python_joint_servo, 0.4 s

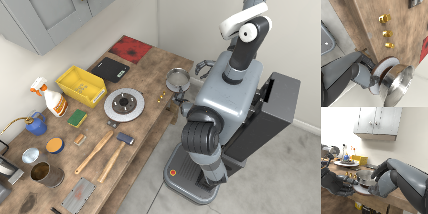R joints -43 123 -53 140 70 77 6, 227 -314 970, 41 59 -69, 85 4 53, 23, tips 17 27 124, 25 66 125, 6 66 125, -14 67 121. L joints -28 4 -65 107 -21 -34 154, 301 -203 886, 34 -94 0, -34 -13 93, 7, tips 17 -37 123, 25 -63 124, 6 -56 125, -13 -53 121. Torso joints 730. Camera 55 490 1827, 26 -47 -84, -87 -49 0
right.servo_j([-0.752, 2.142, -0.924, 2.446, 1.221, 1.346, 0.103])
right.gripper.move(0.023)
right.move_thumb(0.017, 0.027, 0.124)
right.move_index(0.025, 0.066, 0.125)
right.move_middle(0.006, 0.066, 0.125)
right.move_ring(-0.014, 0.067, 0.121)
left.servo_j([-0.481, 0.069, -1.133, 1.860, -0.373, -0.590, 2.686])
left.gripper.move(0.007)
left.move_thumb(0.017, -0.037, 0.123)
left.move_index(0.025, -0.063, 0.124)
left.move_middle(0.006, -0.056, 0.125)
left.move_ring(-0.013, -0.053, 0.121)
torso.move(0.730)

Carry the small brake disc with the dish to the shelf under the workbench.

right.servo_j([-0.783, 2.090, -0.899, 2.329, 1.157, 1.270, 0.668])
right.move_ring(-0.015, 0.067, 0.121)
left.servo_j([-0.484, 0.070, -1.134, 1.861, -0.377, -0.588, 2.685])
left.gripper.move(0.000)
left.move_thumb(0.017, -0.045, 0.121)
left.move_index(0.024, -0.057, 0.122)
left.move_middle(0.006, -0.051, 0.123)
